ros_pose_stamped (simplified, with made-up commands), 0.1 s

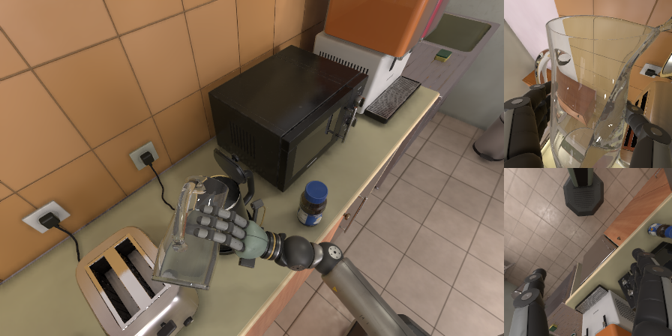R 411 27 1419, 0 0 -100, 0 100 0, 126, tips 0 -75 145, 23 74 147, 0 74 147, -23 74 147. L 260 758 1197, 6 90 44, 22 41 -88, 99, tips 0 59 145, 23 -56 148, 0 -58 148, -23 -60 148. Camera 30 636 1675, 63 2 -78, 1 -100 -2
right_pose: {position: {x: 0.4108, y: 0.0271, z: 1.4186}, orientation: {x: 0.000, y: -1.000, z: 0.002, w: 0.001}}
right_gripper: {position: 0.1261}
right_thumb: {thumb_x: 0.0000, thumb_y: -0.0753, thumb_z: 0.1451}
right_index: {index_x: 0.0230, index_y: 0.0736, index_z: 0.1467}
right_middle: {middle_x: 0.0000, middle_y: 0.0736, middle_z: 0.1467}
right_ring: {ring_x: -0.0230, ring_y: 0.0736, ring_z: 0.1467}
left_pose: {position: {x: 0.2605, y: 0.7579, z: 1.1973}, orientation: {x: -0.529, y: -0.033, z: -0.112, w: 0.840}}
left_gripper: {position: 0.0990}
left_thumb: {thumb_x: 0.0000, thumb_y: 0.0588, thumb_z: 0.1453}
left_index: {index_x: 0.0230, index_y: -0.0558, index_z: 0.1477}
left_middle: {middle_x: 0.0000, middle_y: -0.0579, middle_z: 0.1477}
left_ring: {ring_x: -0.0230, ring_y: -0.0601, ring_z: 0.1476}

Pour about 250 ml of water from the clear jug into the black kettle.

right_pose: {position: {x: 0.4105, y: 0.0260, z: 1.4187}, orientation: {x: 0.000, y: -1.000, z: 0.001, w: 0.001}}
left_pose: {position: {x: 0.2608, y: 0.7572, z: 1.2010}, orientation: {x: -0.528, y: -0.022, z: -0.105, w: 0.842}}
left_gripper: {position: 0.0838}
left_thumb: {thumb_x: 0.0000, thumb_y: 0.0240, thumb_z: 0.1438}
left_index: {index_x: 0.0230, index_y: -0.0401, index_z: 0.1481}
left_middle: {middle_x: 0.0000, middle_y: -0.0424, middle_z: 0.1490}
left_ring: {ring_x: -0.0230, ring_y: -0.0445, ring_z: 0.1495}
